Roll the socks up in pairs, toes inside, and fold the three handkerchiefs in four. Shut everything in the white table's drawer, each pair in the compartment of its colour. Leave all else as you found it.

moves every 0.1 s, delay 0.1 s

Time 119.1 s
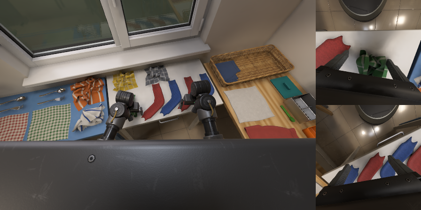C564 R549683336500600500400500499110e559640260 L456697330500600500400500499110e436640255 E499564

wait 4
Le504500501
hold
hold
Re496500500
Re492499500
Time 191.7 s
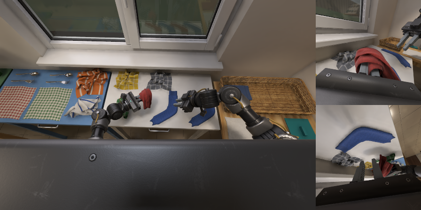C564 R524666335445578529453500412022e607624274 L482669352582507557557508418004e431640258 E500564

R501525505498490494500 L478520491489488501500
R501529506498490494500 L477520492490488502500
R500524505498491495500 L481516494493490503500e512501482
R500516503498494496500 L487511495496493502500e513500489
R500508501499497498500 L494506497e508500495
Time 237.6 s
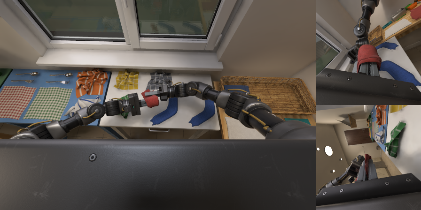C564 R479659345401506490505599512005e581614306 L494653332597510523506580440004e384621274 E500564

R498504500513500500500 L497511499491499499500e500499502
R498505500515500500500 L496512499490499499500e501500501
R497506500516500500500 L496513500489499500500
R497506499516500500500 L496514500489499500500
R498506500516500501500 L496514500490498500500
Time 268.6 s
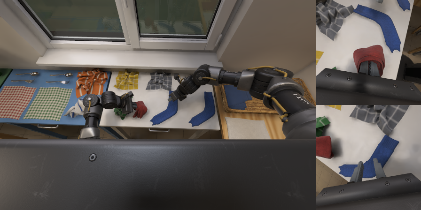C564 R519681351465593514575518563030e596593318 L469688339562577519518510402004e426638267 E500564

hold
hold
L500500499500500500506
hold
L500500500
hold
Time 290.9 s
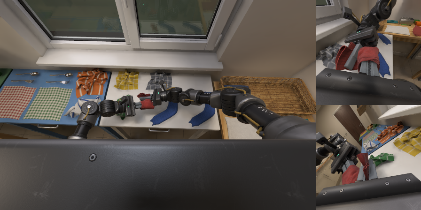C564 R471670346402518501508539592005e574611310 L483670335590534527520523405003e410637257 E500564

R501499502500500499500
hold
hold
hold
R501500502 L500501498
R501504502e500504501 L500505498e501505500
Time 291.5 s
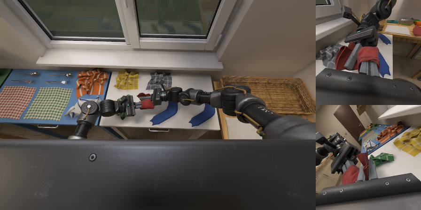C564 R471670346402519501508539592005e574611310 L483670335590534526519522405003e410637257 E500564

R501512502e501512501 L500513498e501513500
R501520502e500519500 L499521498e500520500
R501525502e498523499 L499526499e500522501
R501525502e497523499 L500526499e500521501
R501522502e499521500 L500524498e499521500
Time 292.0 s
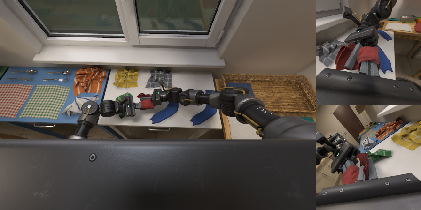C564 R471671346402519501508539592005e574610310 L482671335590534526519522404003e411636257 E500564

R501517501e502518502 L500519498e499521499
R501511501e506514504 L500512498e499519499
hold
hold
hold
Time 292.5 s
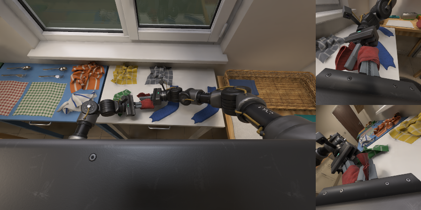C564 R471669346402519501508539592005e575611310 L483669335590534526519522405003e411638257 E500564

hold
hold
R500504503502500499500 L498505499498500501500
R499508504503501498500 L497509500497500502500
R498511504504501497500 L495513501496499503500
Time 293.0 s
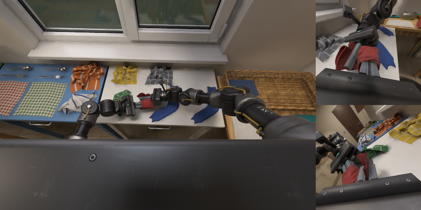C564 R470671346402520501509537592005e574611310 L482671335590535526520521404003e410637258 E500564

R497513505505501497500 L494515501495499504500
R497514506506502497500 L493516501494499504500
R497513506506502496500 L493516501494499504500
R498511505504501497500 L495513501495499503500
R499507504503501498500 L496510500496499503500
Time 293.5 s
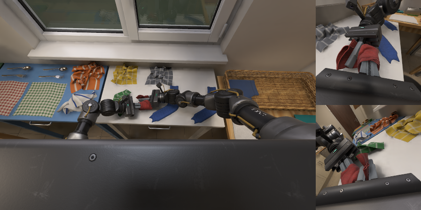C564 R468677347403524505512529595005e569613309 L480677336588541525521515403003e410637261 E500564

R500503503
R501502503501500500500 L499504498
hold
hold
hold
hold
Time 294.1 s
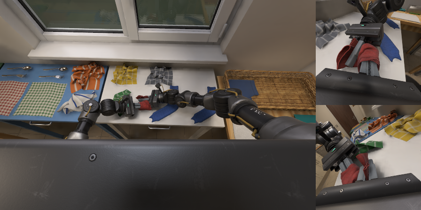C564 R468679348404527507514526595005e567613309 L479680337586543525522513403003e410637262 E500564

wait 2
R501500503500500502513 L498503497500501501500
R501500504500500502517 L498504496501502502500
R500500505 L499503496501502502500
R499498502500499501500
R501493502501498499500
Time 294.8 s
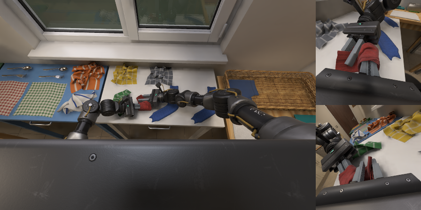C564 R468678350404527507514526595022e567613309 L479680336586544524520515403003e409636261 E500564

R503487502502496496500
R505480502503494492500
R507477501504493490500
R508479497505491489500
R509484492506490488500
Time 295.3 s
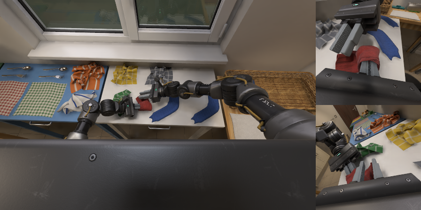C564 R470670350407538501509519598022e573603317 L479680336586544524520515403003e409636261 E500564

R509488485506489489500
R510491479505489489500
R509493476506489489500
R507495475506489489500
R505498477508490490500
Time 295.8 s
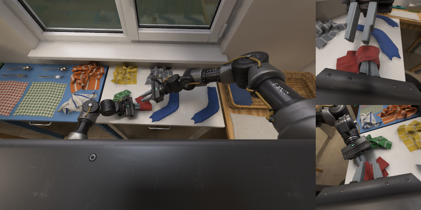C564 R475664340418557489492508599022e577586326 L479680336586544524520515403003e409636261 E500564

R502501482510492492500 L499502499
R500505485512495494500
R498508488513496495500
R497509491511497496500
R497507494508498498500
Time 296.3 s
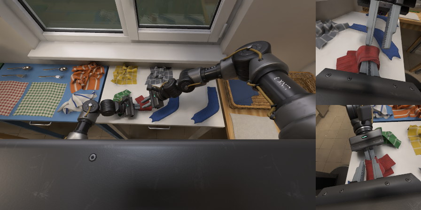C564 R476666332427569493481489598022e575579330 L479680336586544524520515403003e409636261 E500564

R498504497505499499500
hold
hold
hold
R500500500 L500500500500500500500
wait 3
L500500500500500500500
hold
hold
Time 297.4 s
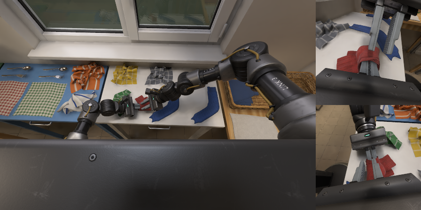C564 R475668331428570497479484597022e574580330 L479680336587544525520515403003e409636261 E500564

hold
R498501498499501500500 L500501499500500501514
R495503495498501499500 L500502499
R494504496
R494505499
R495506500
R495505500
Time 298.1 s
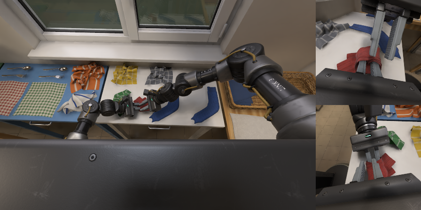C564 R473669330429570496480486597022e572581329 L479680337586544525520515403013e410637261 E500564

hold
hold
hold
hold
R499501500
R498503500
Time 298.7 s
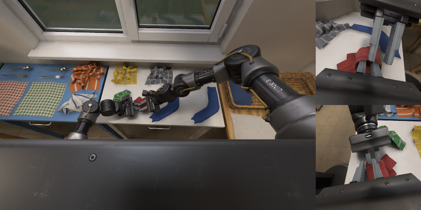C564 R472671330429570496480486597022e570582329 L479680336586544525520515403013e409637261 E500564

R497504500
R496505500501501500500
R495505500
R495504499500500500500
R496504500
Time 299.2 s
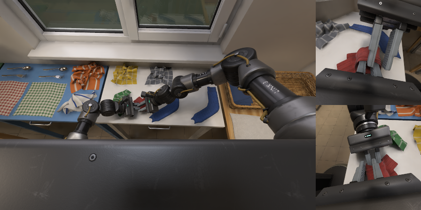C564 R470673329429570497481485597022e568584328 L479680337586544525520515403013e409637261 E500564

R496504500
R496504500
R496504500
R497504500
R497504500
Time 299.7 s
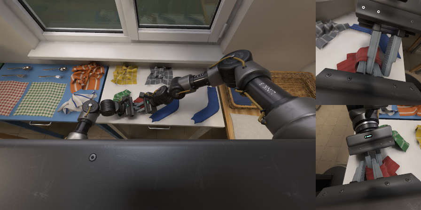C564 R467675329429570497481485597022e566586328 L479680337586544525520515403013e409637261 E500564

hold
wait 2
L499501499
L497500498499501501500
L496499497
L495498498
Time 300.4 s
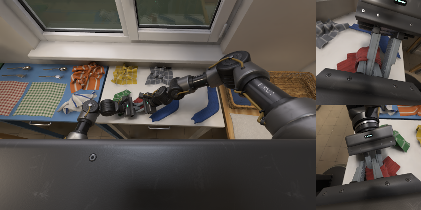C564 R467675329429570497481485597022e565586327 L478680336586544524520515403013e409636261 E500564

L494497498
L494496498
L494496499
L494497499e500500498
L493497499e501501497
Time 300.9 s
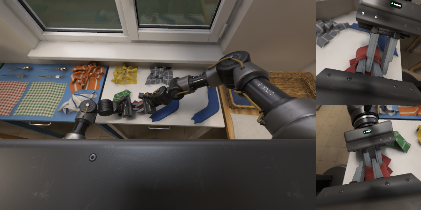C564 R467675329429570496480485597022e565587327 L476679335586545524519514403015e407636260 E500564

L494496498e501501497
L493496498e500500498
L493496499e499500498
L493496499e499500498
L493496499e500500498
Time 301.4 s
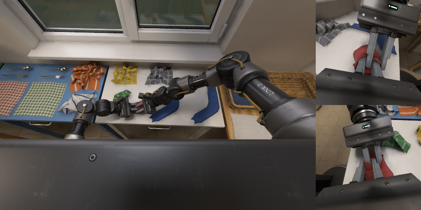C564 R466675329429570496480485597022e565587327 L473677334586545524519514403016e408637259 E500564

L495496499e500500499
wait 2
L499499500
hold
L498499500501500499497
L496498499
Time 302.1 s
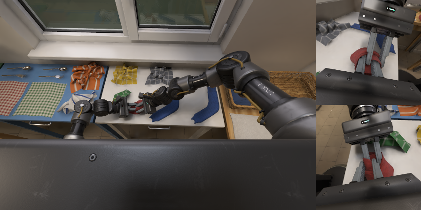C564 R467675329429570496480485597022e565587327 L471676334586545524519514403017e408637259 E500564

L495498499502500499500
L494498499
L494498499502500500500
L494498499502500500500
L494498499502500500500e490497497
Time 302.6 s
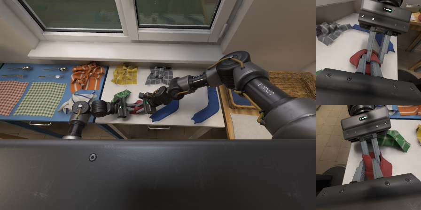C564 R467675329429570497481485597022e565587327 L469676333587544525519517403014e407637257 E500564

L494498498502501500500e487496498
L494498498502501500500e489497498
L494498498
L494498498502500500500
L495499498502501500500
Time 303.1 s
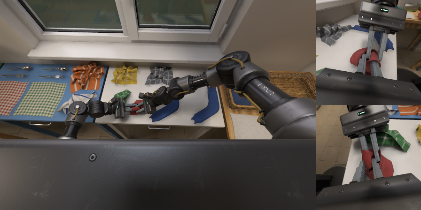C564 R467675329429570497481485597022e565587327 L466675333587543525518520404014e402635256 E500564

L495499498
L494499498
L495499499
hold
L500499500501500500500
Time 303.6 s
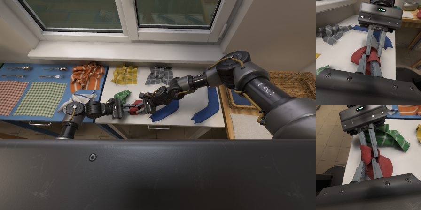C564 R467676329429570497481485597022e565586327 L463674332587542525517522404014e400635255 E500564

hold
hold
hold
R504496500 L499497500503501502505
R509491500500500500503 L498494500507503505513
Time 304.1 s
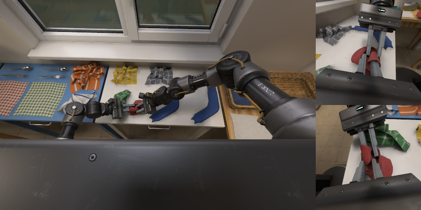C564 R467675329429570497481485597022e565586327 L463674332587542526517522404014e400635255 E500564

R512487501 L498491499510505508500
R514487500500500500506 L498489499512506510513
R513488501498503499500 L497489500514507510500
R512490502495507498504 L497490500514507508503
R510492503492510497500 L497491500513507507500
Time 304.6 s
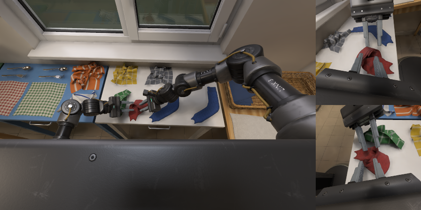C564 R473669330430571498484487598032e572582329 L462669332582550527503544410035e397634254 E500564

R509492504490513497504 L496491500513507507503
R508493504490514497500 L496491500513508506500
R509494504490515496504 L496492500513508506503
R509494505490515496500 L496492501513507506500
R507495505490514496504 L496493500513507506504e488494500
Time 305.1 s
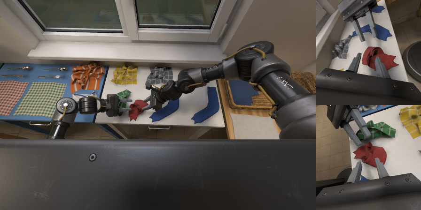C564 R479665332434575502508505600040e577579329 L460664332580553528484564425041e393632254 E500564

R507496504489514496500 L495493500513508506500
R507496504489515497504 L494493500513508506503
R507496504490515497500 L494493500513507506500
R507497503490515496503e500494502 L495493500513507507503
R507497501490514496500 L495493500513508507500
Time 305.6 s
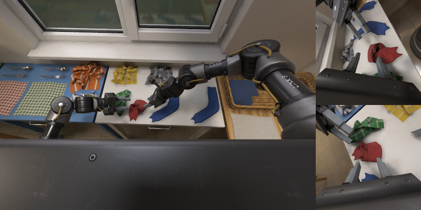C564 R482663334440580504536523591051e579577330 L457661332578555531467577445051e387629253 E500564

R506498500491514497503 L494493500513508506503
R506498501492515498500 L495493500514508505500
R506498501492516499503 L495493499515508505503
R506499500492516499500 L494493498515509505500
R505499500492516499503 L494492498515509505503
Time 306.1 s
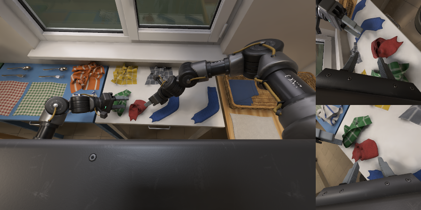C564 R486662335445583507560534572057e581576330 L454657332577555533452583473057e383627252 E500564

R505499500493516499500 L494492498515508505500
R506499500493516499503 L493493498515508506503
R505499500493516499500 L493493497515509506500
R505499499492516499503 L494493496515509505503
R505499499492516499500 L494493496515509505500
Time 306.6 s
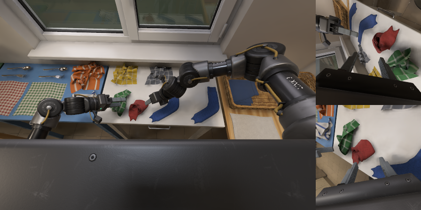C564 R488662335449585511579541546066e582578329 L450653331577553536441581505066e379624249 E500564

R505499500493516499503e498498501 L493494496515509505503
R504500500493516499500e497498501 L493494496514508505500
R504500499493515499500e497501500 L493493496514508505500
R504500498494512499500 L494494497512507504500
R502499499496508499500 L496497497508504503500
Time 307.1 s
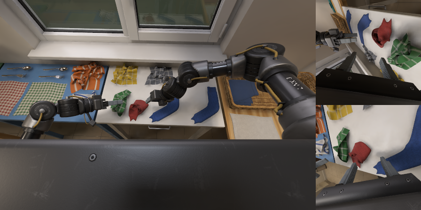C564 R491662334454588514588544515069e582579329 L447650328578550538437570535069e375621245 E500564

R501500500498504499500 L498498499504502502500
hold
L500500500
R500500500500500500500
R501500500500501501503 L501500500
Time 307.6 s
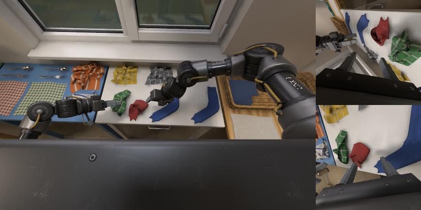C564 R491661334455588514589544509069e581579329 L446649328578550538437566541069e373620244 E500564

R502499500498502502500 L504501503502503502500
R503498500497504503500 L507503505503507505497
R505497500496505505500 L509506508505511509500
R507496500495507507500 L510507510506513511500
R508496500494508508500 L511507511506513511497
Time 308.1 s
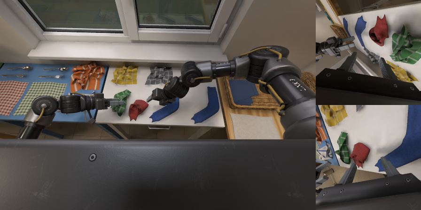C564 R493660334451586513587549501072e586580327 L449651331577555532437558552066e374620250 E500564

R508496500494507508500 L512508510506513511500
R508496499494507508500 L512508510506513512497
R509496499494508508503 L511508510506514512500e502491535
R509496500494507507500 L510508510506514511497e502489533
R509496500494507507500 L509508510507513511500e503489531
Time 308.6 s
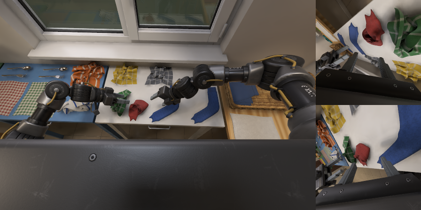C564 R497658334441580511578560483072e597583322 L455655336571567521443538573057e376618268 E500564

R510495500494508508500 L510509509507513511497e504488531
R511496499494508508505 L510509509506513511500e506487532
R511495499491507509500 L511508510505514510497e511489531
R512495498489507510500 L511509511505514509500e513490531
R513495498487507510500 L511510511505514508497e512488531
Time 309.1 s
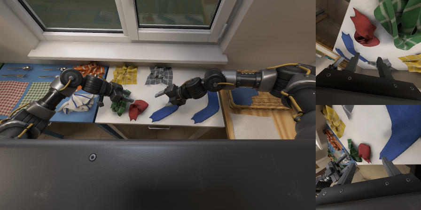C564 R503656334431572509565567464077e608586315 L461660342561578512458519589051e380612285 E500564

R513494498487507511500 L511509511505513508500e513486530
R514494498487508511500 L511509511505514508497e517488528
R515495498487508510503 L510510510504514509500e518489526
R514495498486507511500 L509511508504514509500e518491524
R513495498486507511504 L507511507505513508497
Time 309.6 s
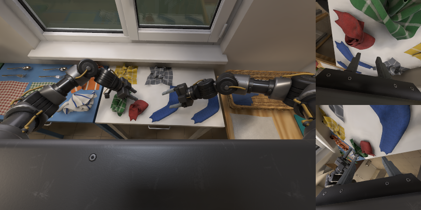C564 R510653333419559504545566440080e618588306 L466666347551586505481506598045e388606300 E500564

R512496499486506510500 L504511504504510506500
R511496498486505509500 L502511501502507504500
R509496498485505509500 L501512500501503502500
R509497497484504509500 L502513499501501501500
R509497498484503508503 L502513499
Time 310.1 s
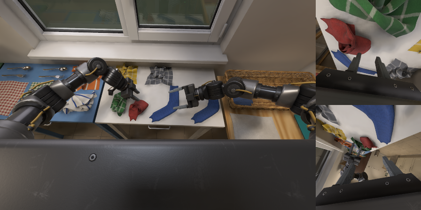C564 R516651332410544499527553419081e624590299 L468672349544590502494500600042e394605306 E500564

R509497498484503508504 L501513500
R508497499483503508500 L501514500
R507498499484503508500 L501514500500500500497
R505498498488502507500 L500512500
R504499499492502505500 L500508499
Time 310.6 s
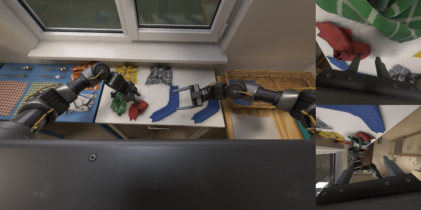C564 R521649331404529493515530406085e626593295 L469679349544590502494500600042e396607304 E500564

R502499500496501502500 L500504500
L500501500
hold
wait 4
L500501500
L500501500500500500495
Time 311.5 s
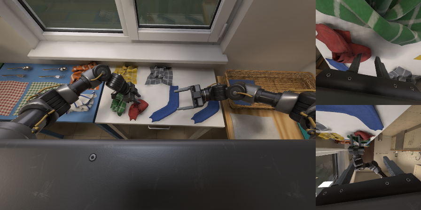C564 R521649331404526493514525404085e626595294 L469681348544590503494500600039e397608304 E500564

L501501500
hold
L500500500500500500495
hold
L500501500
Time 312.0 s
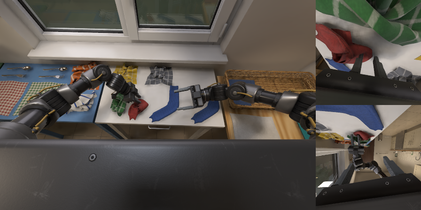C564 R521649331404526493514525404085e626595294 L469681348544590502494500600030e397608304 E500564

L500502500500500500495
L500501500
L500500500500500500495
L501501500
hold
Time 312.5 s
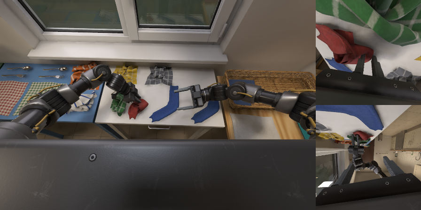C564 R521649331404526493514525404085e626595294 L469681349544590502494500600020e397608304 E500564

L501502500
L501502500500500500495
hold
L500501500500500500495
hold
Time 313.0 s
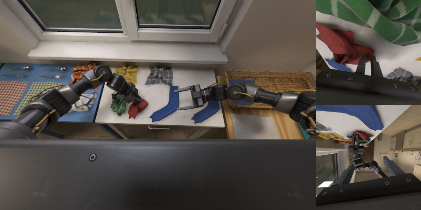C564 R521649331404526493514525404085e626595294 L470682349544590502494500600015e397609304 E500564

hold
L500502500
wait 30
L501502501
hold
L500502500
hold
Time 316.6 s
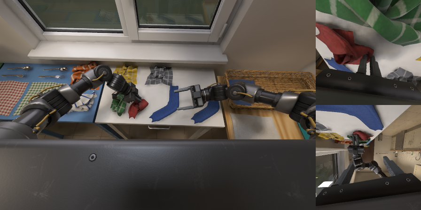C564 R521649331404526493514525404085e626595294 L470682349544590502494500600010e398609304 E500564

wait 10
L500502500500500500497
hold
hold
L500502500500500500497
hold
hold
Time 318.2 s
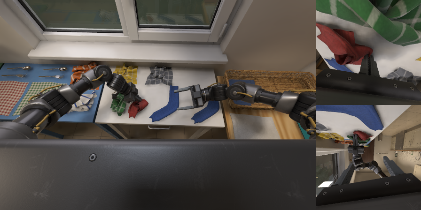C564 R521649331404526493514525404085e626595294 L470682349545590502495500600003e398609304 E500564

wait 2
L500502500501500501505
hold
L500499500500500500500
L500493499500499499500
L500485497500499498500
